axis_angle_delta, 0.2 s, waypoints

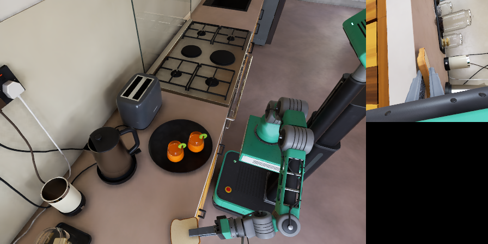R 297 644 29, 88 39 -28, 25 11 96, 11. Camera 268 821 913, 22 -59 -77, -94 -35 0

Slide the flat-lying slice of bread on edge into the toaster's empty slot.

position: 0.2 -0.2 2.3; rotation: -0.39 0.89 0.22 8.0; gripper: 1.1
